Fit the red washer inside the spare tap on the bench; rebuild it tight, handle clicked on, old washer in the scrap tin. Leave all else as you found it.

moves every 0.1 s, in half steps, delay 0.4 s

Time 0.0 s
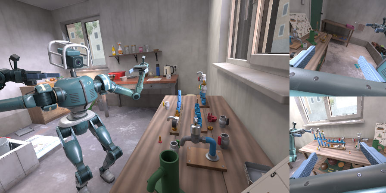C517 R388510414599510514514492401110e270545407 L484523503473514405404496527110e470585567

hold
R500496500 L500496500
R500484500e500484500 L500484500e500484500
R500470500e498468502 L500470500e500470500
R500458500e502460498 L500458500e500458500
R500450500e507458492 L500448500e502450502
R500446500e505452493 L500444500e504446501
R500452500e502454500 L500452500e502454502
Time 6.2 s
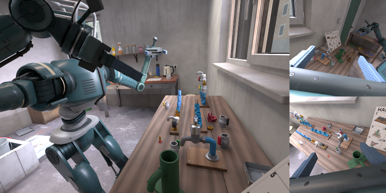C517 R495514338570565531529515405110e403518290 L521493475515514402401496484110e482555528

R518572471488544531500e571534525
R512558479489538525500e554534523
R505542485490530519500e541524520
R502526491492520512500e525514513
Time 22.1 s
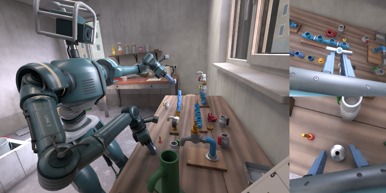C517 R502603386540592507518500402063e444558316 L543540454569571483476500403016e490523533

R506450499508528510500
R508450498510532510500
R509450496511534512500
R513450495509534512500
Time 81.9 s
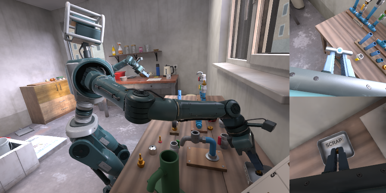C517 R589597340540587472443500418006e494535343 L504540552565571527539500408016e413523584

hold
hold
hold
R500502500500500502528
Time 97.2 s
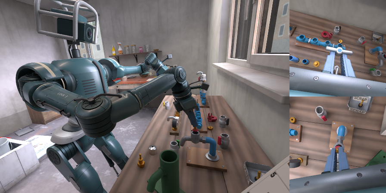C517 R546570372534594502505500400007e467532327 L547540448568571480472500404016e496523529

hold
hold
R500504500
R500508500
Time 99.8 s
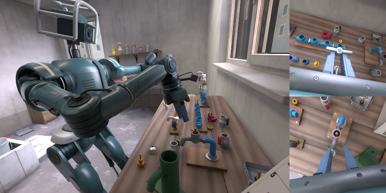C517 R530560370528596501529493404030e463528319 L547540448568571480472500404016e496523529

R429512493494464511500
R431516493494466511500
R433522492494466511500
R437530493494466511500
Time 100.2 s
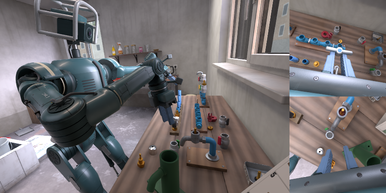C517 R515562369520598501553490416030e457528313 L547540448568571480472500404016e496523529

R443536492496466509500
R449542493496466511500
R456546495496468511500
R465552498498468511500
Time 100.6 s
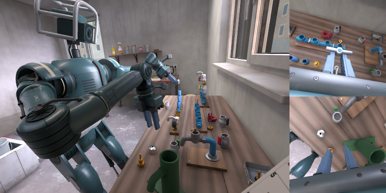C517 R499568367511599500576491435030e451530307 L547540448568571480472500404016e496523529

R471556496498470509500
R479560496498472509500
R487560499500476508500
R494550499501486504500
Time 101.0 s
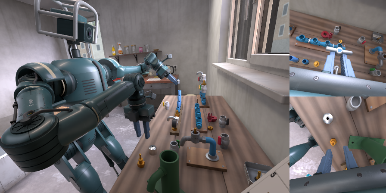C517 R491577366505600500588496453030e446534305 L547540448568571480472500404016e496523529

R498536500500494502500
R500518498
R500506500
hold
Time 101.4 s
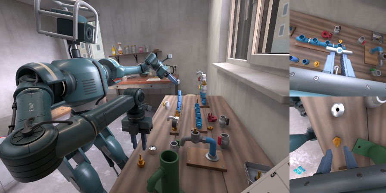C517 R488589365500600500595500469030e444539305 L547540448568571480472500404016e496523529

hold
R500508502500500498518
R500518502
R498536502500496500500
R498548500500494500500
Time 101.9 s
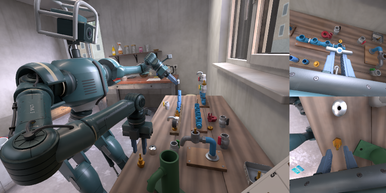C517 R488591365500600500595500469030e443540305 L547540448568571480472500404016e496523529

R500550500
R500544500500498500500
R500534502
R500524500
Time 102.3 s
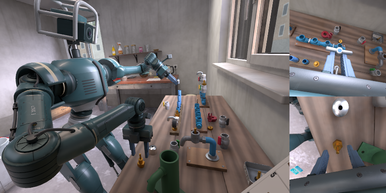C517 R488598366500600500596500471048e443543305 L547540448568571480472500404016e496523529

hold
R500502500
hold
hold
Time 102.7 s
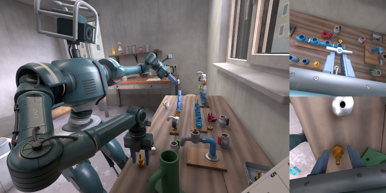C517 R488606366500600500596500472048e442546306 L547540448568571480472500404016e496523529

R500500500500500500460
R500500500500500500460
R502500500500500500460
R502500500500500500466
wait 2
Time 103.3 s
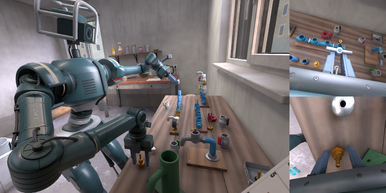C517 R488606366500600500596500472039e442546306 L547540448568571480472500404016e496523529

R500494500
R500482500500504500500
R500460500
R500436502
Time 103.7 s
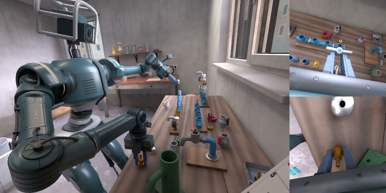C517 R488606366500600500596500472027e442546306 L547540448568571480472500404016e496523529

R504416501500496500500
R509402502500488500500
R519398502500484500500
R529400504500482500500
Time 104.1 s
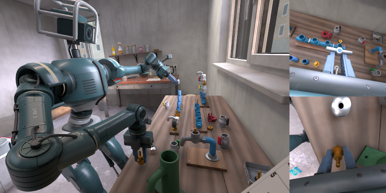C517 R488598366500600500596500471027e443543306 L547540448568571480472500404016e496523529

R544406505500482500500
R561416505500482500500e544436523
R575430508500482500500e548434530
R588446509500482500500
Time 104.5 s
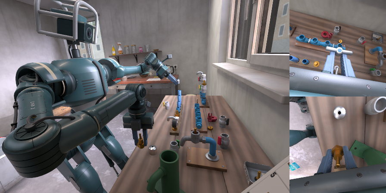C517 R492577366501600500598499481027e448534306 L547540448568571480472500404016e496523529

R597464511500480500500
R603480510500480500500
R605492510500482498500
R605498510500482498500
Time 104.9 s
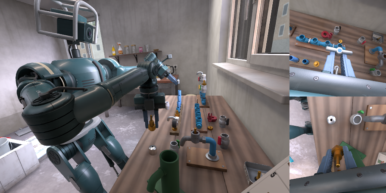C517 R507562368500600500600500494027e458522313 L547541448568571480472500404016e496523529

R601500511500482498500
R594502510500486498500
R577500507499490496500
R552502505
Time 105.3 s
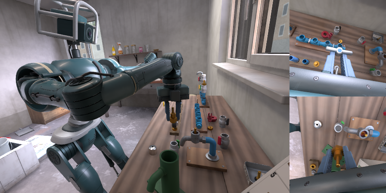C517 R529559370499600500600501509027e469518327 L547540448568571480472500404016e496523529

R529502502
hold
hold
hold
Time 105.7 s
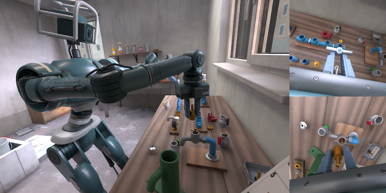C517 R545559373500600501599500517027e476515343 L547540448568571480472500404016e496523529

hold
hold
R500510498
R500520498498500502500
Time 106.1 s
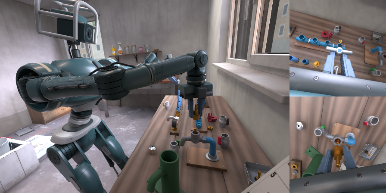C517 R546560373501600500599499516027e477515344 L547540448568571480472500404016e496523529

R500532498
R500538500
R498534498
R500522498500502500500
R500514500500514500500
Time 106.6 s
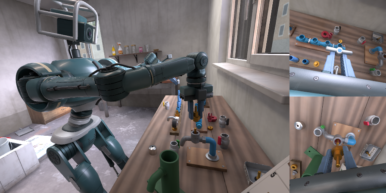C517 R546562372500600500599500516027e477517345 L547540448568571480472500404016e496523529

R500510500500526500500
R500506500500534500500
R500506500500534500500
R500510500500534500500
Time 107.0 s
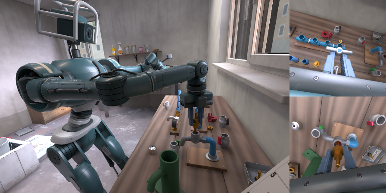C517 R546569372500600500599500515027e477520344 L547540448568571480472500404016e496523529

R500512500500532500500
R500512500500520500500
hold
hold
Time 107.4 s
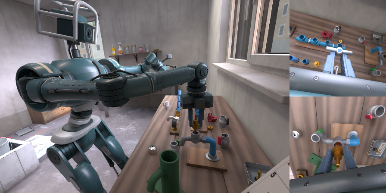C517 R546570372500600500600500491027e477520344 L547540448568570480472500404016e496523529

hold
R500504500
R500510500
R500514500
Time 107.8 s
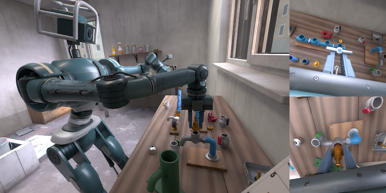C517 R546571372499600500598501479027e477521344 L547540448568571480472500404016e496523529

R500514500
R500510500
R500508500
hold
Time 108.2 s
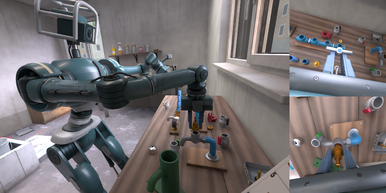C517 R546573372499600500598501479027e477522344 L547540448568571480472500404016e496523529

R498504498498508500500
R498504498498544500500
R498504498498582500500
R498504500498600498500
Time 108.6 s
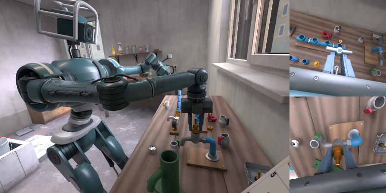C517 R546575372500600500598500479027e477523344 L547540448568571480472500404016e496523529

R498504500498604498500
R498504500498606498500
R498504500498606498500
R496504501498606498500
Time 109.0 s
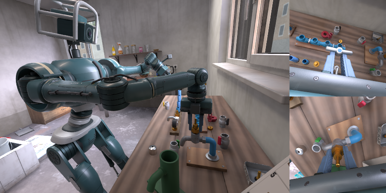C517 R546575372500600500582501443027e477523344 L547540448568571480472500404016e496523529

R496504501498606498500
R497504503498606498500
R497504503498606500500
R497504503498606500500
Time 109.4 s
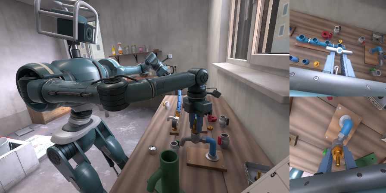C517 R546575372499600501520501402027e476523344 L547540448568571480472500404016e496523529

R497504505498604500500
R497504505498604500500
R499504504498606500500e502514510
R499504504498606500500
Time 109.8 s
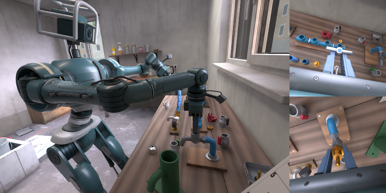C517 R546575372500600501446501416027e476524344 L547540448568571480472500404016e496523529

R499504504498604500500
R499504504498604500500
R501504504498606498500
R501504504496606499500
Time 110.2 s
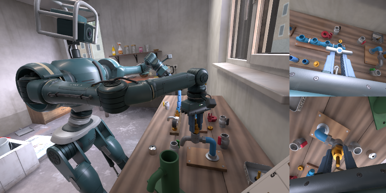C517 R546575372500600501401500486027e476526345 L547540448568571480472500404016e496522529

R501504504496598501500
R501504504498562500500
hold
R501504504498504500500
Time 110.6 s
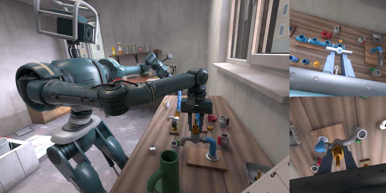C517 R546575372500600501414499551027e476527345 L547540448568571480472500404016e496523529

hold
hold
R500504502500500500513
R500502500500492500500
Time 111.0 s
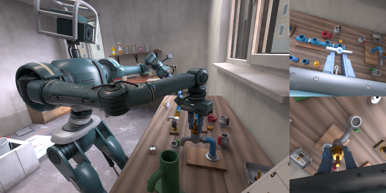C517 R546575372499600500438499578027e476527346 L547540448568571480472500404016e496523529

R500502498498456500500
R500498498498416500500
R500498498500394500500
R500500500500390502500
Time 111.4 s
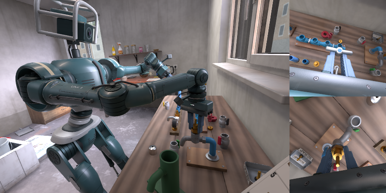C517 R546575372499600501437499577039e476527345 L547541448568571480472500404016e496523529

R502500500500390502500
R502500502502390502500
R500500500502390502500
R500500500500390502500
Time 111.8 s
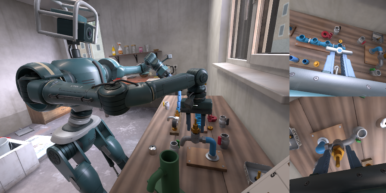C517 R546575372499600500400499509040e476526345 L547540448568571480472500404016e496522529

R500500500500390500500
R500500502500390500500
R502500500500392502500
R502500500500392502500
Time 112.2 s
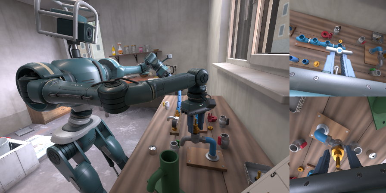C517 R546575372499600500418499442040e477525345 L547540448568571480472500404016e496522529

R500500502502390502500
R498500502502390502500
R500500500500390502500
R500500500500390500500
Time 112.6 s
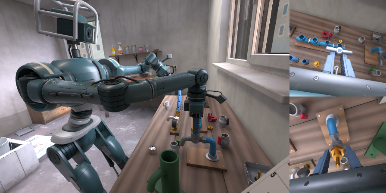C517 R547575372499600499485499401040e477524345 L547540448568571480472500404016e496522529

R498500502500390502500
R498500500500390502500
R500500500502390502500
R500500500502390502500
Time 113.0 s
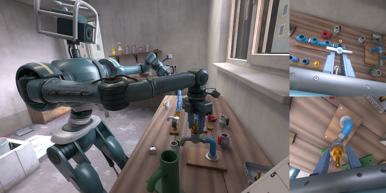C517 R546575372500600500561500421040e477523345 L547540448568571480472500404016e496523529

R500500500500390502500
R498500500500390500500
R498500500500390502500
R500500498500392502500
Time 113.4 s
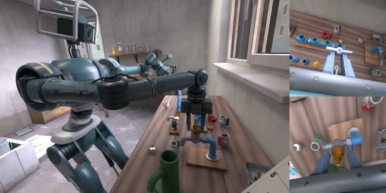C517 R546575372499600500599501489040e477522345 L547540448568571480472500404016e496523529

R500500498500392502500
R500500498500398502500
R500500500500434502500
hold
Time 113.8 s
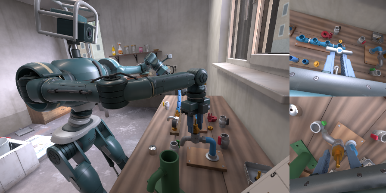C517 R546575372500600499577501564040e477521344 L547540448568571480472500404016e496522529

R500500500500496500500
hold
R500500498500500500460
hold
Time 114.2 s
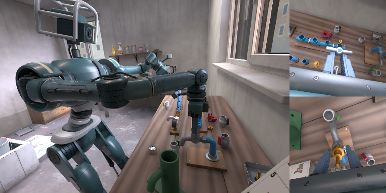C517 R546575372499600499537501593040e477521344 L547540448568571480472500404016e496523529

hold
hold
R500500500500508500500
R500500500500546500500
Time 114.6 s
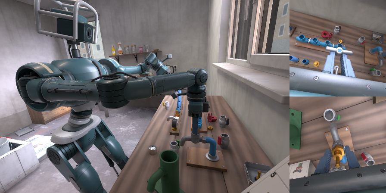C517 R546575372500600500537501593028e477521344 L547540448568571480472500404016e496523529

R500500500500586498500
R500500500500606498500e500512500
R500500500500608498500
R500500500498608498500
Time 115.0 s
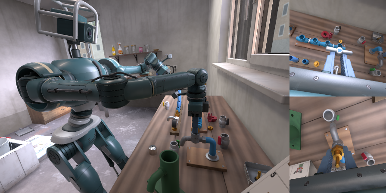C517 R546575372499600500549501587027e477521344 L547540448568571480472500404016e496523529

R500500500498610498500
R500500500497610497500
R502500500497610497500
R502500500498610498500
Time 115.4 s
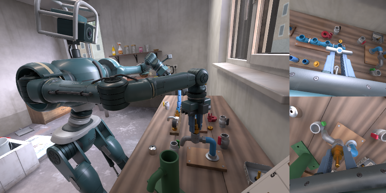C517 R546575372499600500596501527027e477523345 L547540448568571480472500404016e496523529

R502500500498610498500
R502500500496608499500
R502500498496610499500
R502500498496610499500
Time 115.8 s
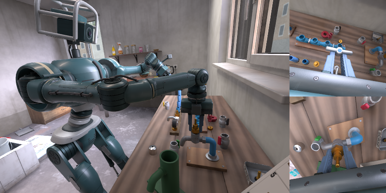C517 R546575372499600501586501449027e477523345 L547540448568571480472500404016e496523529

R502500498496610499500
R502500498496610499500
R502500498496610499500
R500500498494610499500
